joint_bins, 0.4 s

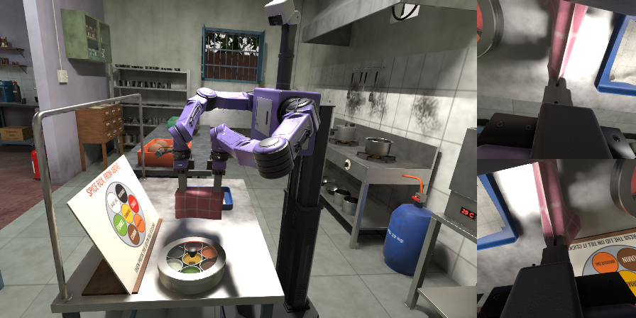R joints 94 -7 67 69 -50 -84 -74, 466 114 172, -4 0 -100, 16 99 -1, 2. L joints 64 53 95 135 -80 -108 106, 336 135 172, 4 0 -100, -17 -99 0, 3. Torso joints 842. Base. Camera 494 1063 573, -24 -93 -28, -97 23 6

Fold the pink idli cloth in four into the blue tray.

129 126 127 128 128 128 131 8 128 130 128 130 127 129 127 9 128 128 128 91
